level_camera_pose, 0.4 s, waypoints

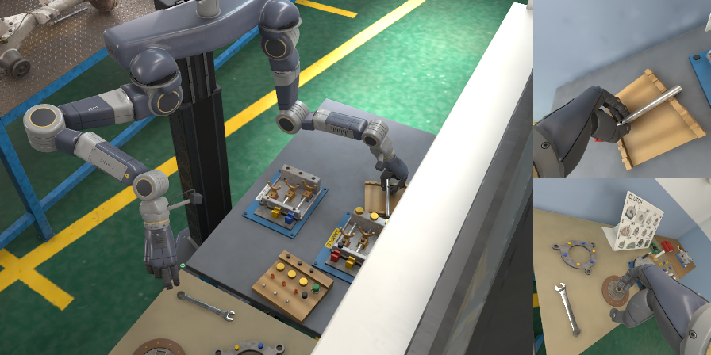R -255 1136 790, 0 100 0, 18 0 -98, 44, tips 16 17 124, 24 76 125, 6 76 126, -10 41 66, -21 39 60. L 389 1332 1259, -19 98 2, -97 -19 13, 8, tips 15 -34 124, 24 -56 126, 6 -57 125, -10 -40 63, -21 -39 57. Base. Camera 1358, -1 71 70, 100 2 0
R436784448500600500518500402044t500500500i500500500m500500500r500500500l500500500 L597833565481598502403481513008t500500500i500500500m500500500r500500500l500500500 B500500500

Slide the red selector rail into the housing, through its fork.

L597822564481598503403481514000t502480493i497511496m499508496r500500495l500500496
